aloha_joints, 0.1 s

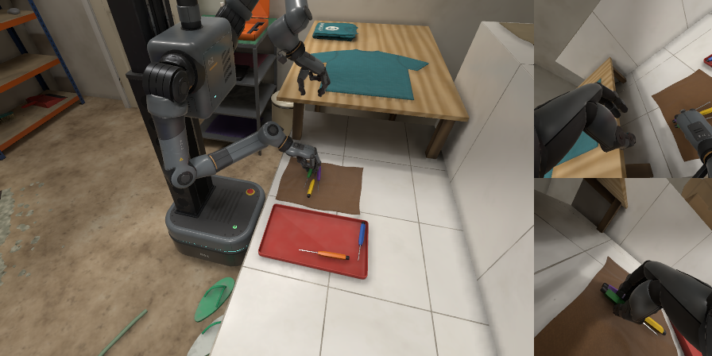R joints -6 14 -52 107 -45 -61 64, 464 -11 26, 34 -1 -94, 94 0 34, 10, tips 17 31 124, 25 58 125, 6 56 126, -13 42 57. L joints 137 61 -115 127 -94 69 -82, 428 76 300, 0 9 -100, -98 -20 -2, 42, tips 17 -18 124, 26 -76 125, 6 -76 124, -13 -40 67. Torso joints 465. Base. Camera 539 -857 770, -21 69 -69, 96 27 -2
[2.397, 1.070, -2.011, 2.223, -1.637, 1.197, -1.427, 0.43, 0.017, -0.018, 0.124, 0.026, -0.076, 0.125, 0.006, -0.076, 0.124, -0.013, -0.040, 0.067, -0.102, 0.236, -0.910, 1.863, -0.793, -1.058, 1.117, 0.11, 0.017, 0.031, 0.124, 0.025, 0.058, 0.125, 0.006, 0.056, 0.126, -0.013, 0.042, 0.057, 0.465, 0.000, 0.000, 0.000]

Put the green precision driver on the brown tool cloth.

[2.396, 1.070, -2.012, 2.222, -1.638, 1.196, -1.429, 0.44, 0.017, -0.018, 0.124, 0.026, -0.076, 0.125, 0.006, -0.077, 0.124, -0.013, -0.040, 0.067, -0.104, 0.238, -0.910, 1.844, -0.801, -1.042, 1.134, 0.00, 0.019, 0.048, 0.118, 0.024, 0.051, 0.122, 0.006, 0.048, 0.121, -0.013, 0.041, 0.057, 0.465, 0.000, 0.000, 0.000]
